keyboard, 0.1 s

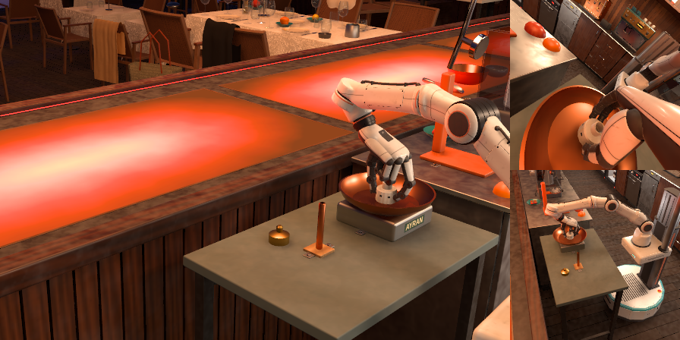R 402 753 1852, 0 100 0, 81 0 -59, 54, tips 20 26 176, 34 102 178, 9 102 178, -14 61 80, -31 59 72. Base. Camera 1673, 1 36 93, 100 -3 0

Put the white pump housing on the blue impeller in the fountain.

> z6 thumb 0 -2 0 index 0 2 0 middle 0 2 0
